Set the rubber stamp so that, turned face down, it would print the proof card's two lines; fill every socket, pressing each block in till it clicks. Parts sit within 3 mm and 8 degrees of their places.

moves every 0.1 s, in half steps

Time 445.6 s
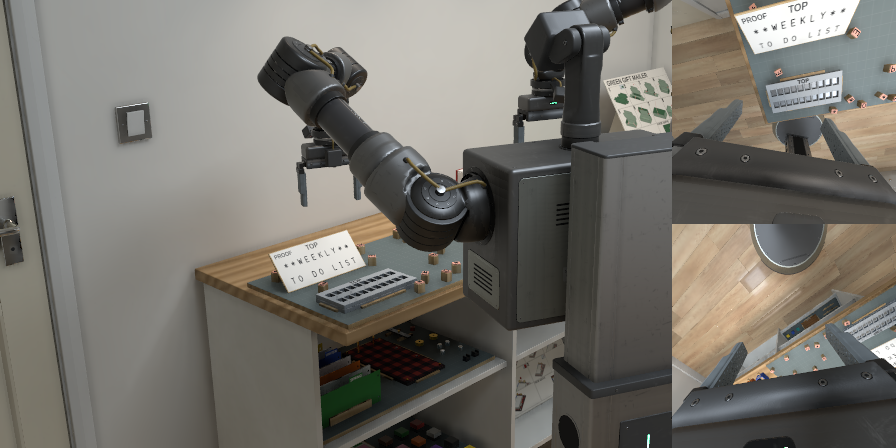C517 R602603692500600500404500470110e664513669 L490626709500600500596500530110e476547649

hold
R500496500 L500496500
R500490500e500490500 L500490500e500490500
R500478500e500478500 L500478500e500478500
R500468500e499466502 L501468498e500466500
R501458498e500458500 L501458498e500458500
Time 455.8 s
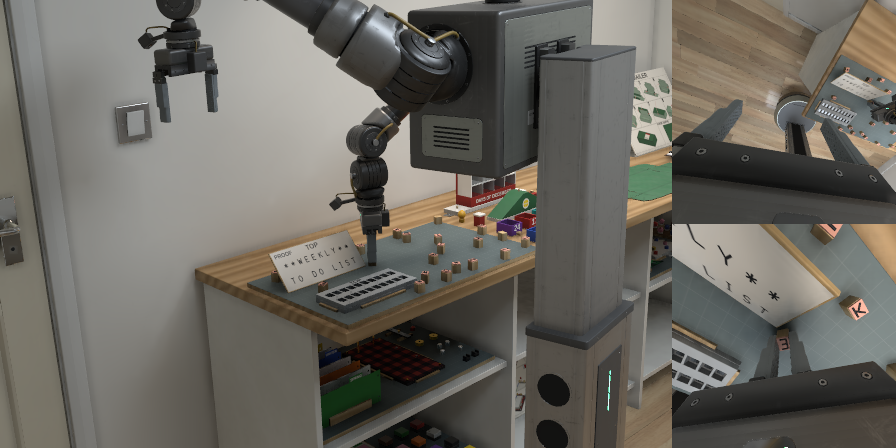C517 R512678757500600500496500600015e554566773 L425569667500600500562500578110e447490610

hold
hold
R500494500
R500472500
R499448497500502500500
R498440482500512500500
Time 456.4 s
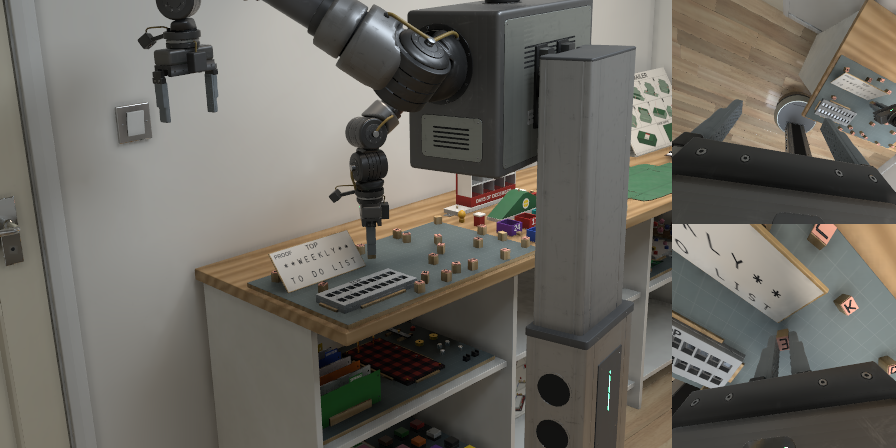C517 R512671756500600500498500600015e555563774 L425569667500600500562500578110e447490610

R499450458500528500500
R496470415500554500500
R495490377500580500500
R493502355500594500500e447544447
R494506357500594500500e444544440
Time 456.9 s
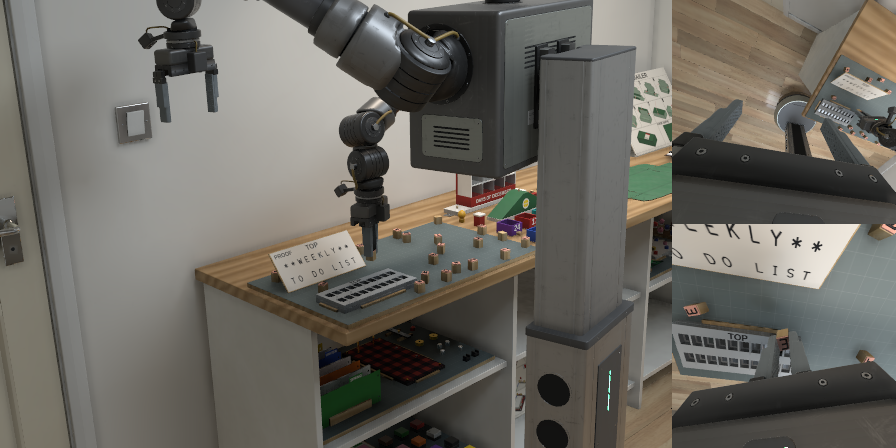C517 R511666735500600500545500589015e549565770 L425569667500600500562500578110e447490610

R494506389500574500500
R498508428498550499500
R499506466498524499500
hold
R500500500500502500500
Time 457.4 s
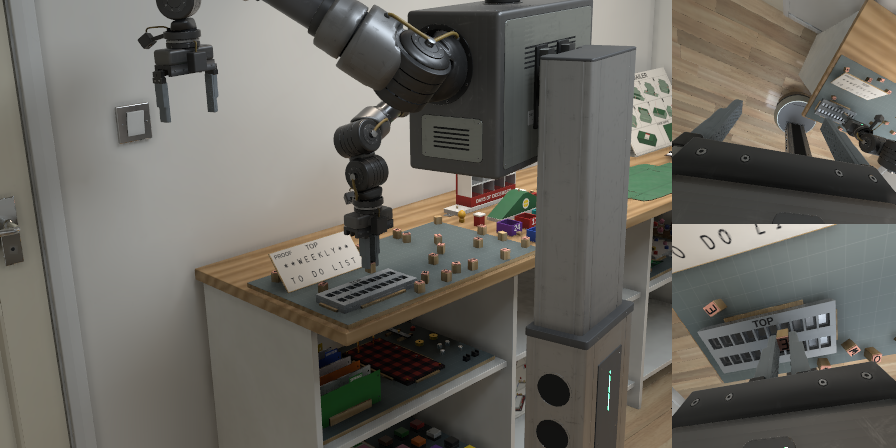C517 R510668718500600500575500566015e542571761 L425569667500600500562500578110e448490610

hold
hold
hold
R503514502
R505528503
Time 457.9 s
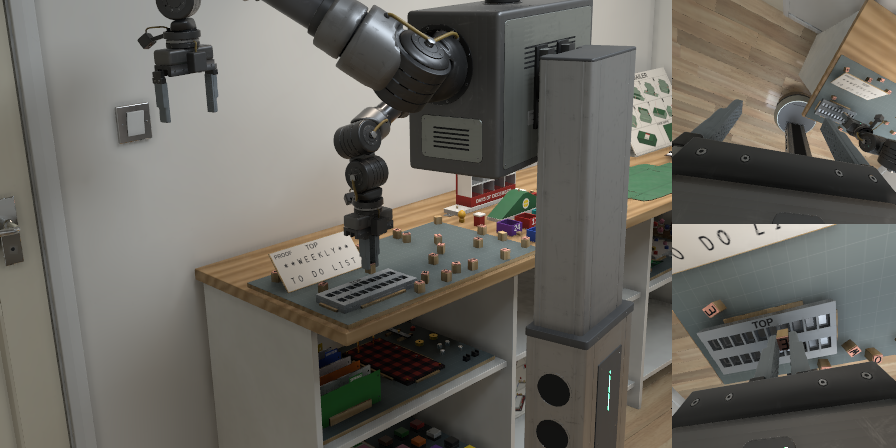C517 R510668718500600500575500566015e543571761 L425569667500600500562500578110e448490610

R505532503
R500524500
R498518499
R497516498
R500514500
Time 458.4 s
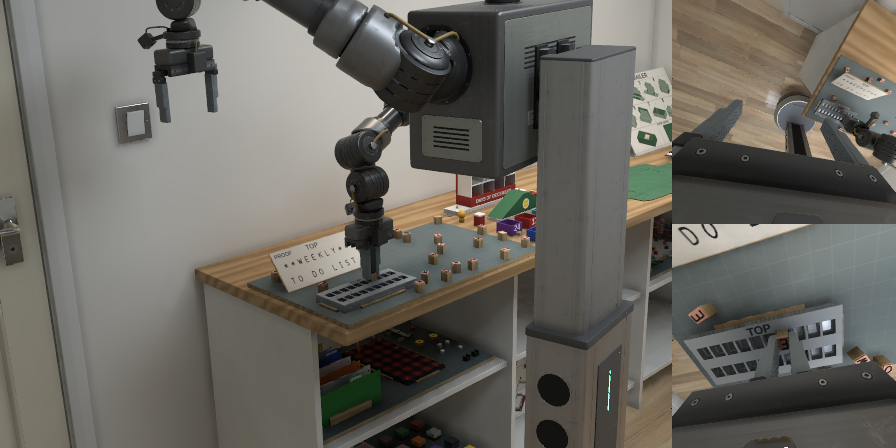C517 R510675718501600500575499566015e543575760 L425569667500600500562500578110e448490610

R500514500
R502514501
R502518501
hold
hold
R500518500500500500500
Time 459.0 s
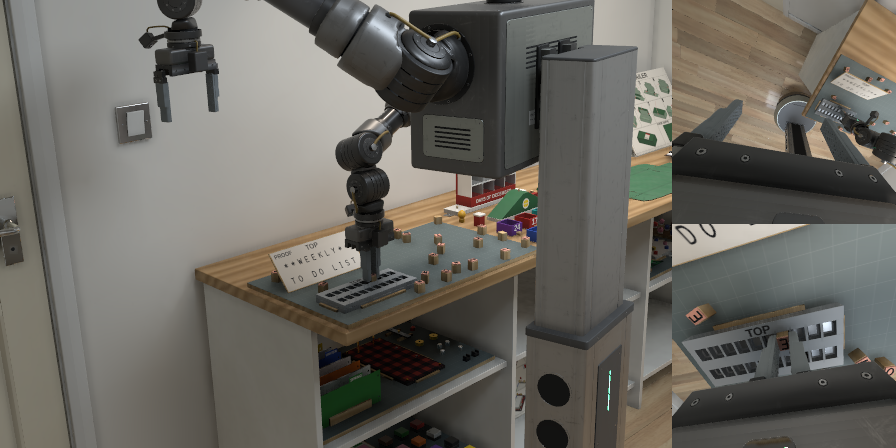C517 R510675718500600500575500566015e544576760 L425569667500600500562500578110e447490610

hold
hold
R500508500500500500510
R500502500500500500515
R500500500
hold
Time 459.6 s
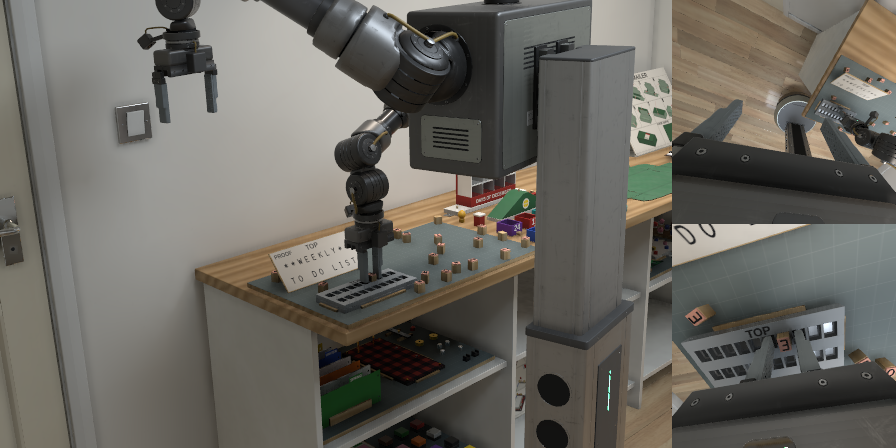C517 R510676719500600500575500566030e543576760 L424569667500600500562500578110e448490610

hold
R503496499
R501484498
R501470503500502500500
R502466518500508500500
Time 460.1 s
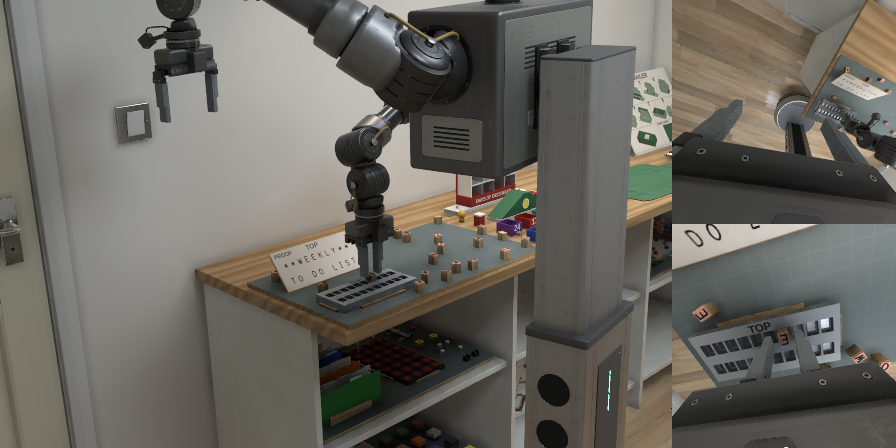C517 R510672719500600500576500565030e543574760 L425569667500600500562500578110e448490610

R509474540500520500500
R518486576500540500500
R526494610500556500500
R532500634500568500500e581486566
R531502638500572500500e583488559
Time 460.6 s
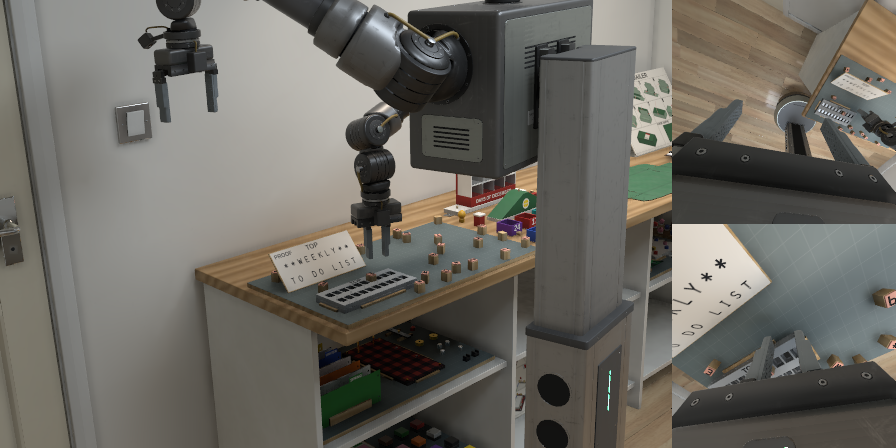C517 R516669742500600500595500530030e556571772 L425569667500600500562500578110e447490610

R532500641500574500500e580486553
R532500641500574500500
R530498640500572500500
R531500638500572500500
R533500639500572500500
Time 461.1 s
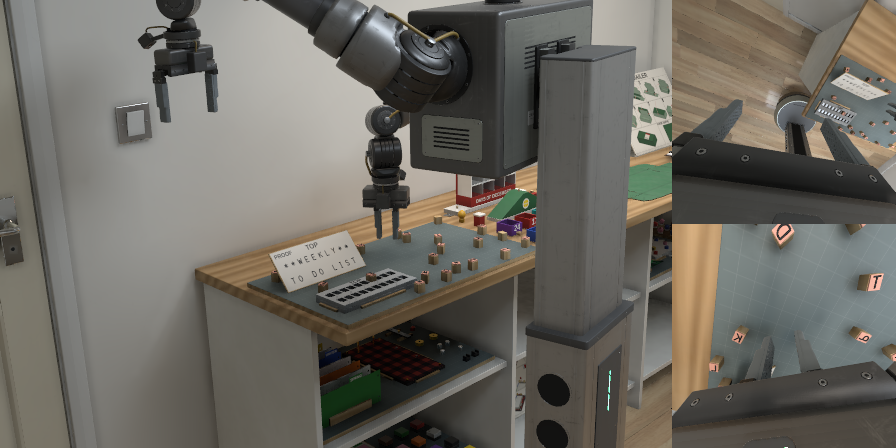C517 R523669772500600499597500474030e574568783 L425569667500600500562500578110e448490610

R532500641502574501500
R531502635502572501500
R530504630501568498500
R522506598500552500500
R514508565502534501500
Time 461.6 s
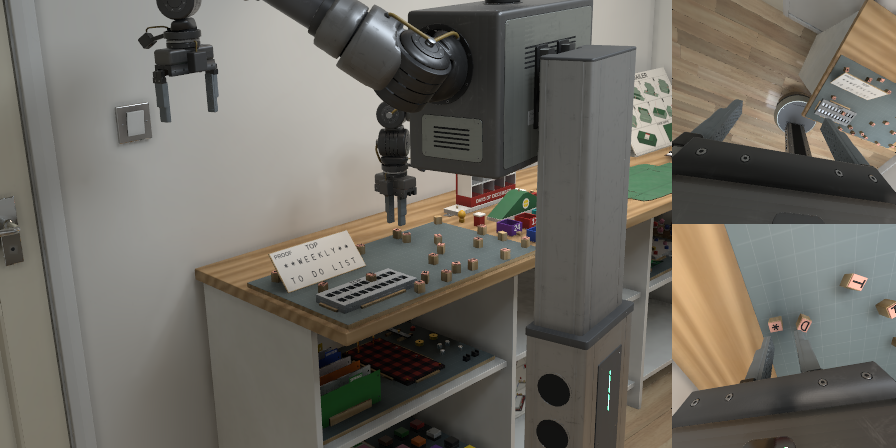C517 R531670805500600499565499424030e578569784 L425569667500600500562500578110e448490610

R507506529
R502502508503504499500
R500500500
R498500499500500500500
hold
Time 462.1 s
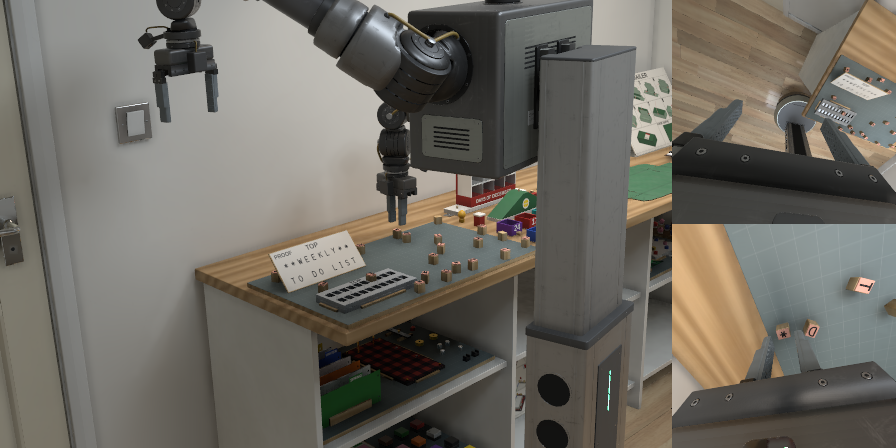C517 R531670808500600500562500421030e578570783 L425569667500600500562500578110e448490610

hold
R500516500500494500500
R499530502500490500500
R500536500500490500500
R499528502
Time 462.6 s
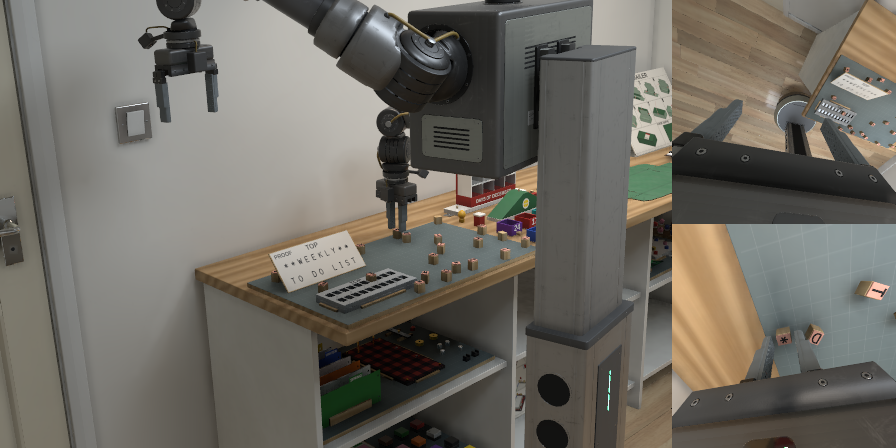C517 R531676808500600500566500425030e575573782 L425569667500600500562500578110e448490610

R500518500
R502510501
hold
hold
hold
R498500499500500500480
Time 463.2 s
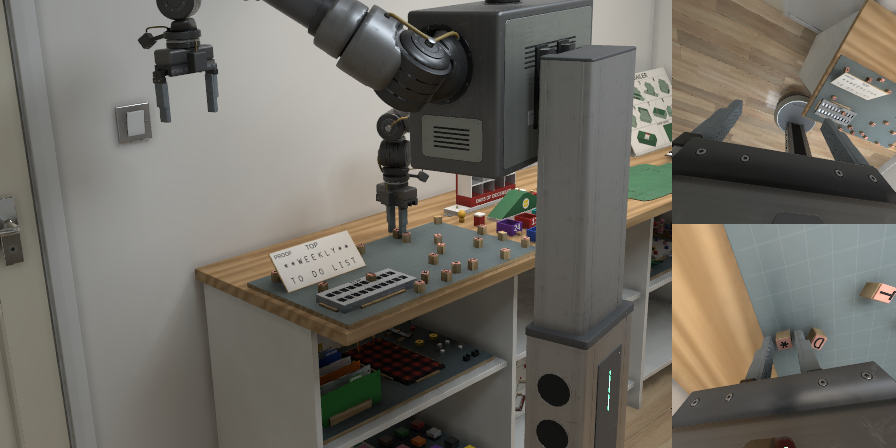C517 R531678808500600500566500425030e574575781 L425569667500600500562500578110e448490610

hold
hold
hold
R500484500
R500458500
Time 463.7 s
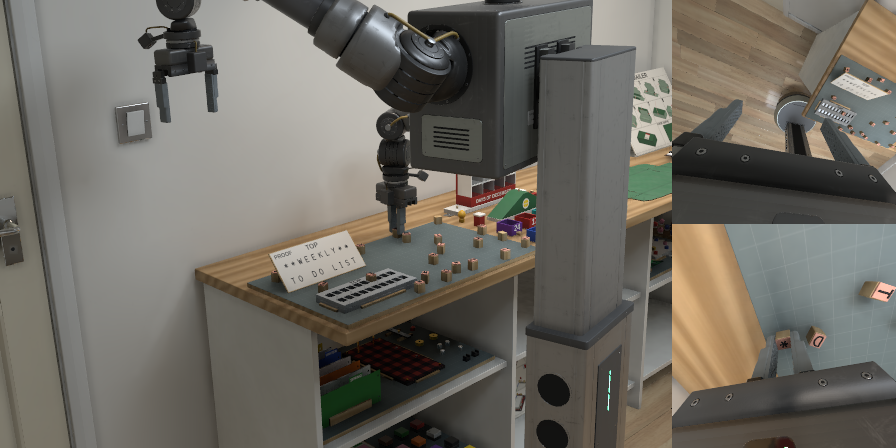C517 R531676808500600500566500425019e574574781 L425569667500600500562500578110e448490610

R500440493e523456526
R500442478
R496460449
R490480416
R488494390
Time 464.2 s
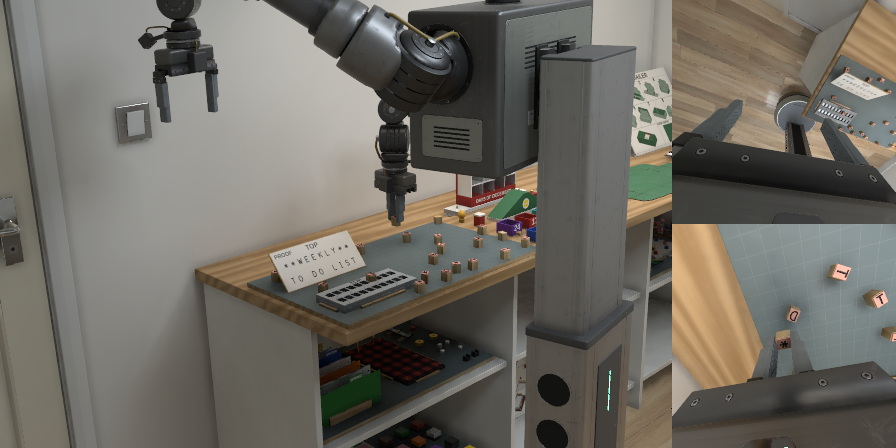C517 R529666796500600500566501425019e581567785 L425569667500600500562500578110e448490610

R487500377
R488500376
R487500374e481516489
R487502374e467516485
R487502374
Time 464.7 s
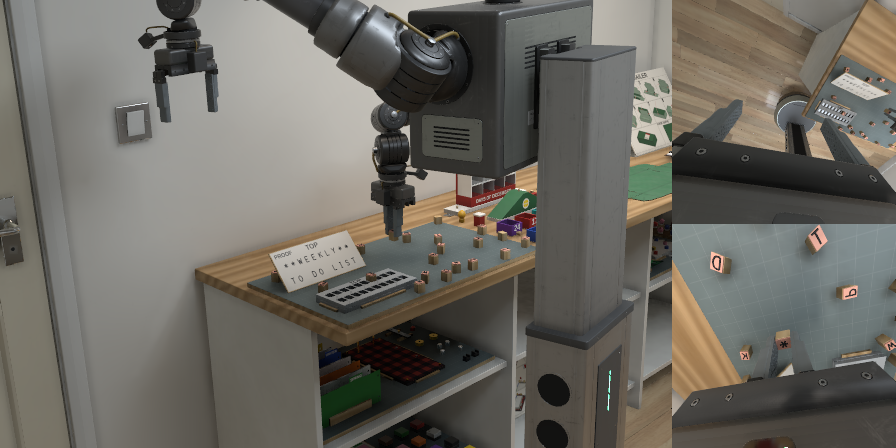C517 R526666766500600500566501425019e579571784 L425569667500600500562500578110e448490610

R487500374e448514477
R486500376e437506471
R486500376e424500465
R489504378e421498460
R491506397
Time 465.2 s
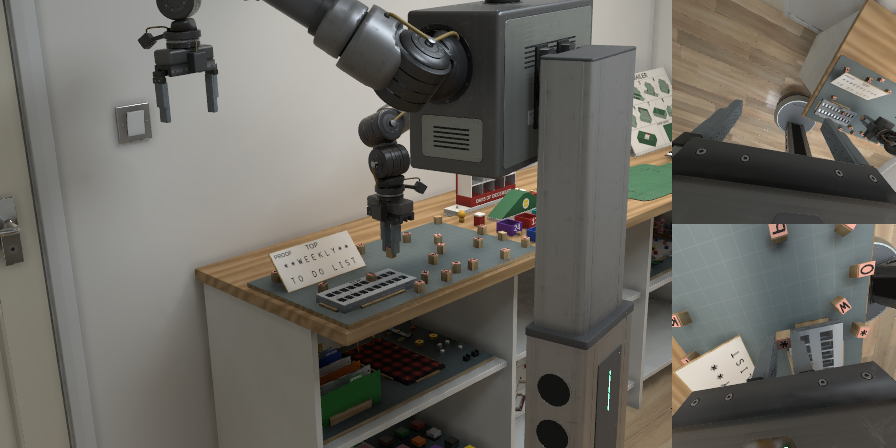C517 R523667736500600500566500425019e564573776 L425569667500600500562500578110e447490610

R492508427
R495506458
hold
hold
hold
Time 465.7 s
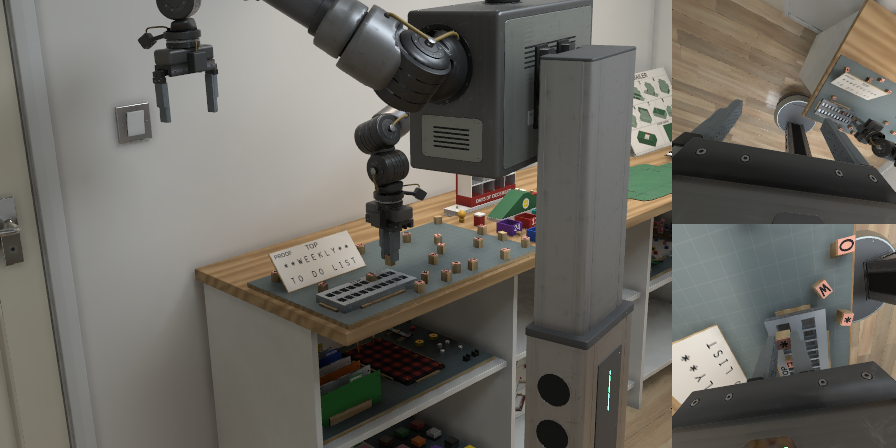C517 R522668729500600500566500425019e557575772 L425569667500600500562500578110e447490610

hold
R502514501
R502526501
R503530502
R500524500
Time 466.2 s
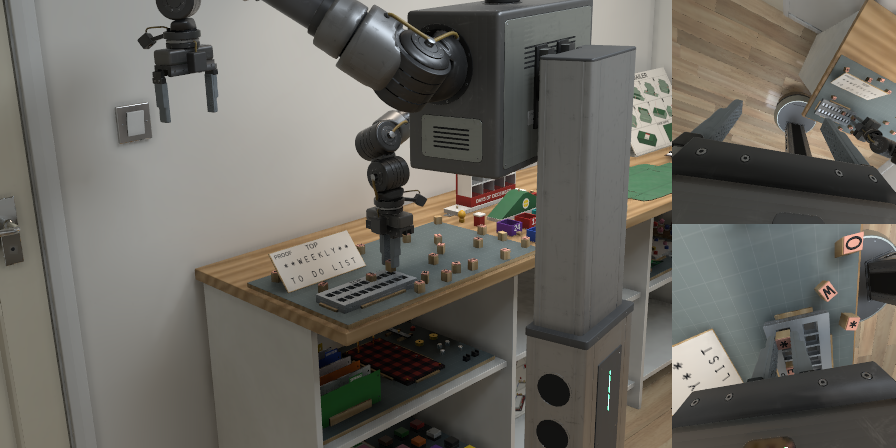C517 R522672729500600500566500425019e558577771 L425569667500600500562500578110e447490610

R500518500
R498514499
R498514499
R500516500
R502514501
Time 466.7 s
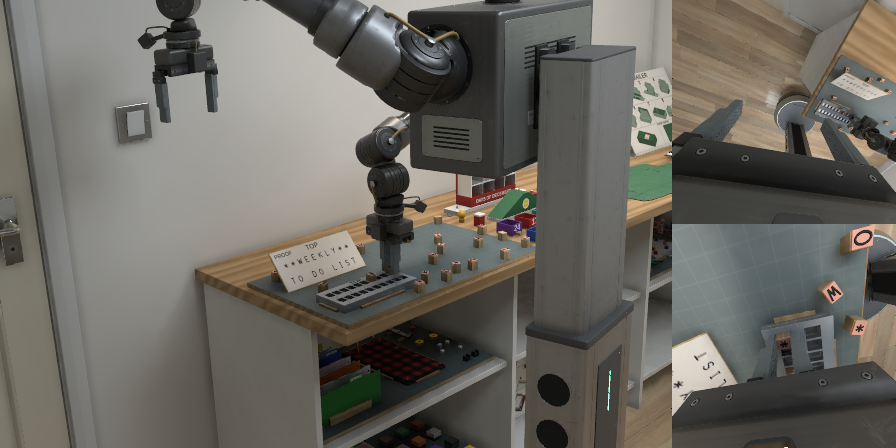C517 R522675729500600500566500425019e558579770 L425569667500600500562500578110e447490610

R500516500
hold
hold
hold
R502508501500500500510
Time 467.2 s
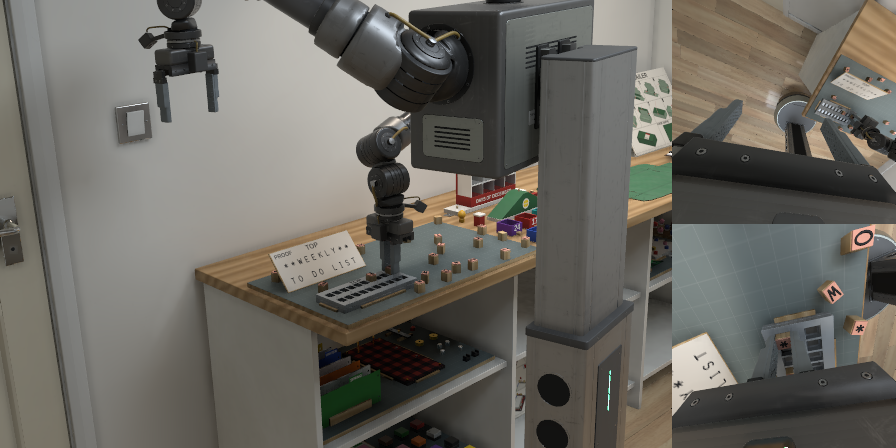C517 R522675729500600500566500425019e558580770 L425569667500600500562500578110e447490610

R502502501500500500511
hold
R500500500
R501498498
R501494498
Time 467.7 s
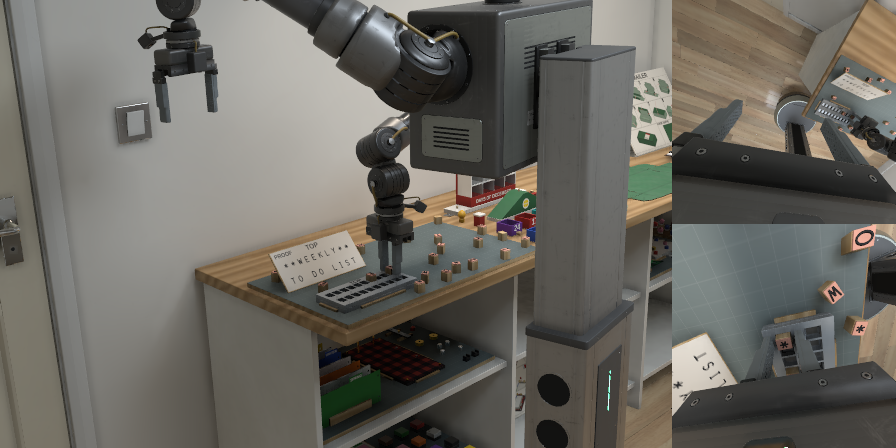C517 R522675729500600500566500425030e558580770 L425569667500600500562500578110e448490610

R500482500
R502470501
R512466504500492500500
R532474507501480498500
R563486514500458500500
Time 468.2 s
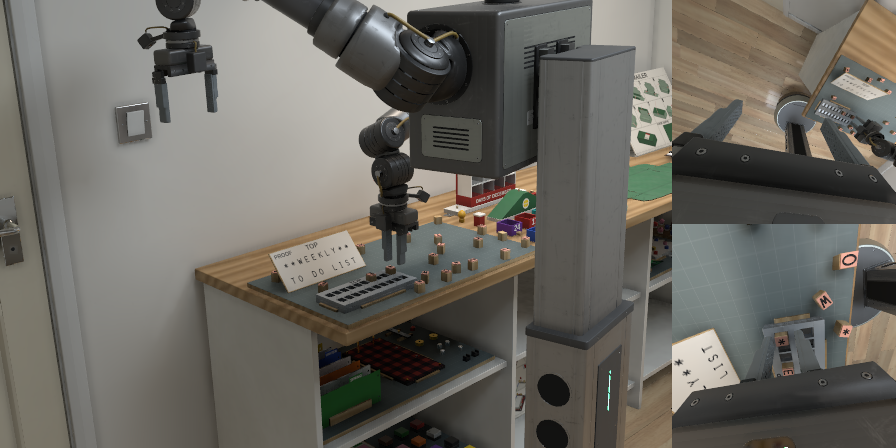C517 R526669730500600500573500431030e560576773 L425569667500600500562500578110e448490610

R591496523500440500500e559482541
R608500526500428500500e576484545
R613500529500422500500
R613502527498424499500
R605506524501430498500
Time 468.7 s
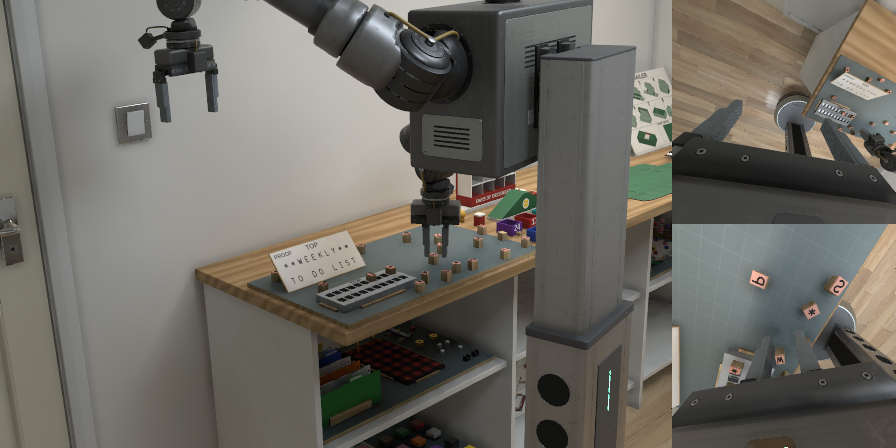C517 R552669736500600500599500485030e578573783 L425569667500600500562500578110e447490610

R581508519501444498500
R551508511500464500500
R525506505498482499500
R509502501
hold
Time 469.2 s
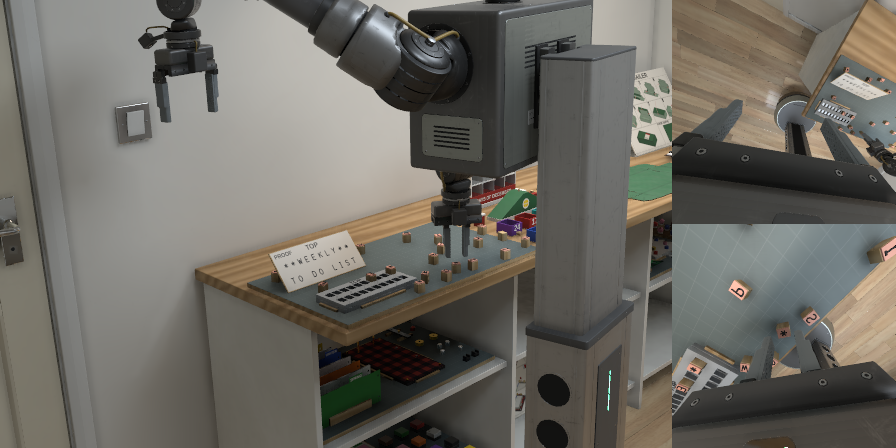C517 R562671738500600500600500508030e590573786 L425569667500600500562500578110e447490610

hold
hold
R502516501502496501500
R501532503502494501500
R502536501
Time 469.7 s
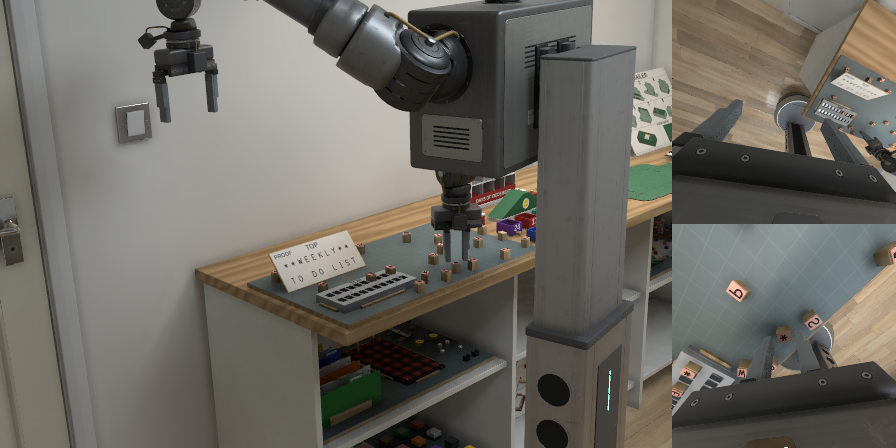C517 R562674738500600500599500510030e591575785 L425569667500600500562500578110e447490610

R500528500
R500518500
R500510500500500500480
hold
hold
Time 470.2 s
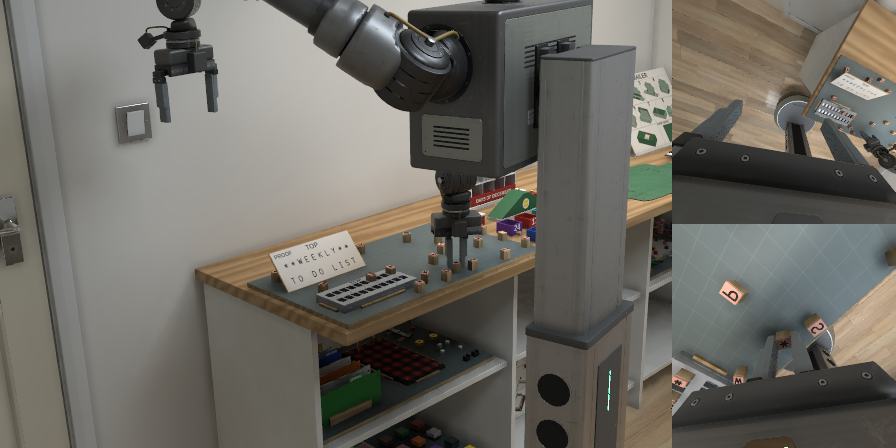C517 R561678739500600500599500510019e591578784 L425569667500600500562500578110e447490610

R500500500
R500496500
R500474500
R498450499500502500500e487464513
R485440494500510500500
